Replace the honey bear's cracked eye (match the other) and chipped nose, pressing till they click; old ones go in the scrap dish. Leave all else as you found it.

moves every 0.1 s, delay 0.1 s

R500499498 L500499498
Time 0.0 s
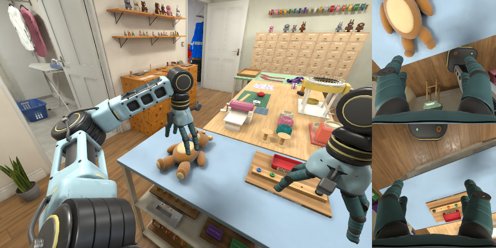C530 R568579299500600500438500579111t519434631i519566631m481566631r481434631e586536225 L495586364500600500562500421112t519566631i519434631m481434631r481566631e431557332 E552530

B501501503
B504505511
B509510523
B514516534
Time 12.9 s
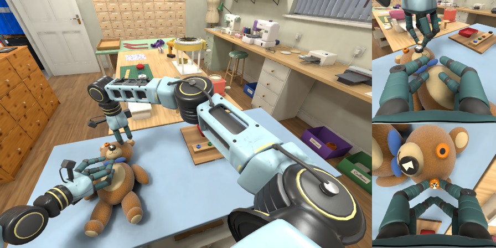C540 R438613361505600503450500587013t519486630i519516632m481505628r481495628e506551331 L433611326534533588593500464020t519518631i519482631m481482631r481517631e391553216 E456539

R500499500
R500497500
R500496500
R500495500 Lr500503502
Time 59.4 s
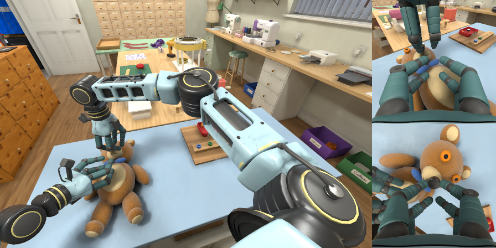C540 R435607345505600499523500597020t519482631i519518631m481510629r481491628e508545330 L433610325534534588593500464020t519518631i519482631m481482631r481518631e392551215 E456539

R501506499 L501503499
R501507499m500498499r500502499
R501507500
R501509500
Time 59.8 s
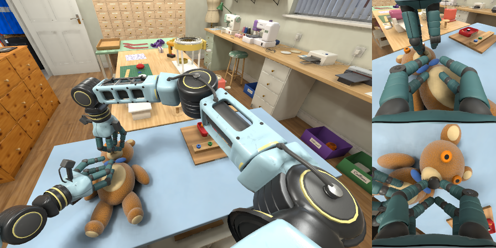C540 R435609345505600499523500597019t519482631i519518631m481507628r481493627e507546331 L433611325534534588593500464020t519518631i519482631m481482631r481518631e391552215 E456539

R501510500
R502510500
R502510500
hold
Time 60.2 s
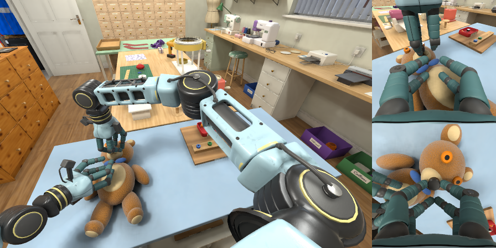C539 R435610346504600499523500597019t519482631i519518630m481507628r481493627e507547331 L433611326534534588593500464020t519518631i519482631m481482631r481518631e391553216 E456539

hold
hold
R501503500
R501500500
R501497500
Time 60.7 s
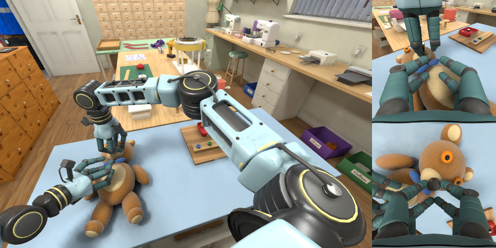C539 R435610346504600499523500597019t519482631i519518630m481507628r481493627e507547331 L433611326534534588593500464020t519518631i519482631m481482631r481518631e391553216 E456539

R500496500
R500496500
hold
hold
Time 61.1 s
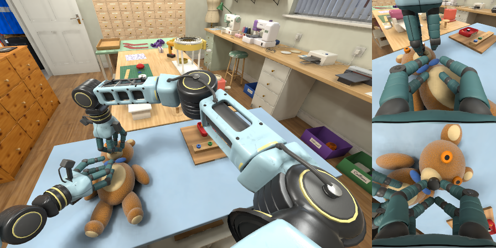C540 R435609345505600499523500597020t519482631i519518631m481507628r481493627e507547331 L433610325534534588593499464020t519518631i519482631m481482631r481518631e391552215 E456539

hold
L501499499500500500500
hold
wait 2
Rt500505498i500492498r500501500 Lt500510500i500490500m500490500r500511500
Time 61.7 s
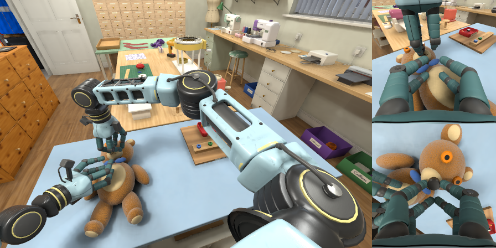C540 R435609345505600499523500597020t519482632i519518631m481507628r481493627e507547330 L433610325534534588593499464020t519518631i519482631m481482631r481518631e391552215 E456539

Rt500501500i500499500m500499500r500501500 Lt500511500i500489500m500489500r500514500
Rt500498500i500502500m500502500r500498500 Lr500515500
Rt500496500i500503499m500504500r500496500 Li500495500m500495500r500511499
Rt500492499i500507499m500511501r500489501 Lr500508499
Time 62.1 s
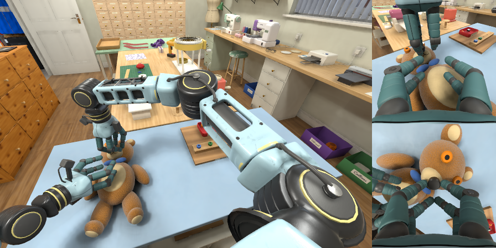C540 R435609345505600499523500597023t519480632i519520631m481508628r481492628e508547330 L433610325534534588593499464040t519528631i519472631m481472631r481530631e391552215 E456539

Rt500487500i500515500m500520503r500480503 Lr500504500
Rt500490500i500510501m500519503r500481503 Lr500501500
Ri500506500m500514502r500485502 Lr500497501
Lr500495500
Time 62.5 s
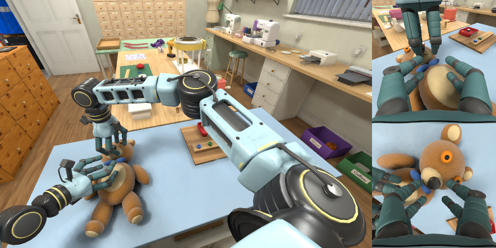C540 R435609345505600499523500597046t519468631i519531631m481526631r481474630e507547330 L433610325534534588593499464041t519529631i519471631m481471631r481535631e391552215 E456539

Rm500504500 Lr500495500
R501496499r500498500 L501497498r500495500
R501488499 L499492495r500496500
R504476498r500499500 L495485490500500501500
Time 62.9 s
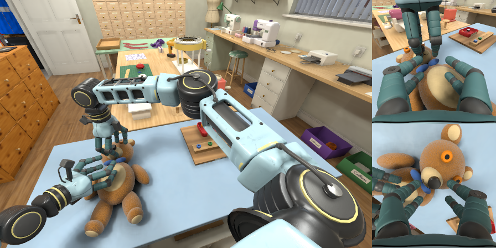C540 R435608345505600499523500597048t519468631i519532631m481531631r481469631e507547330 L433610325534534588593499464041t519529631i519471631m481471631r481530631e391552215 E456539

R511463497 L487476481r500499500
R523455494 L480469474
R537456491 L473467468
R546462489e544481511 L471469466r500501500
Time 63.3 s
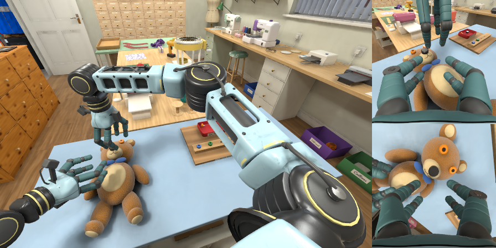C540 R439597344505600499523500597048t519468631i519532631m481532631r481468631e511542331 L428602319534534588593500464041t519529631i519471631m481471631r481529631e389548208 E456539

R547471489e545485509 L471474468
R541478490 L475480473
R531485492 L482486480
R521490495 L489491487
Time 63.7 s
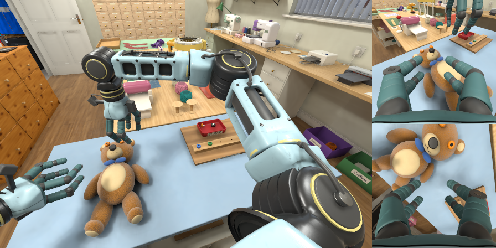C540 R454587341504600500522499597048t519467631i519532631m481532631r481468631e526537335 L419594309534535588593500464042t519529631i519471631m481471631r481529631e386557189 E456539

R512495497 L495495494
hold
hold
L501499499
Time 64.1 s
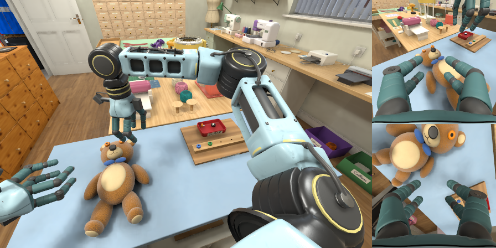C540 R457585340505600499523500597048t519467631i519532631m481532631r481468631e531536335 L416592307534534587593500464042t519529631i519471631m481471631r481529631e386559184 E456539

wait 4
L502499500
hold
hold
hold
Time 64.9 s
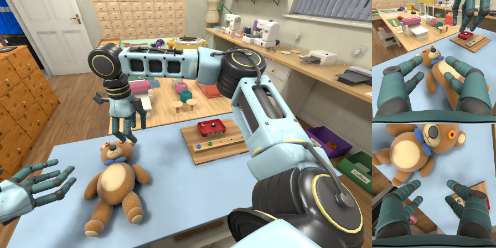C540 R457585340505600499523500597048t519467631i519532631m481532631r481468631e531536336 L417592307534534588593500464042t519529631i519471631m481471631r481529631e386559184 E456539

hold
hold
hold
hold
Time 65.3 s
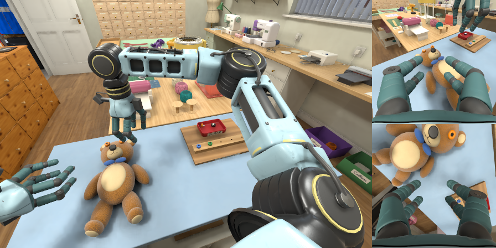C540 R457585340505600499523500597048t519467631i519532631m481532631r481468631e531536336 L417592307534534588593500464042t519529631i519471631m481471631r481529631e386559184 E456539

hold
hold
hold
hold
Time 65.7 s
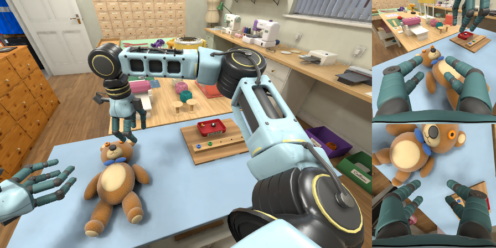C540 R457585340505600499523500597048t519467631i519532631m481532631r481468631e531536336 L417592307534534588593500464042t519529631i519471631m481471631r481529631e386559184 E456539

done
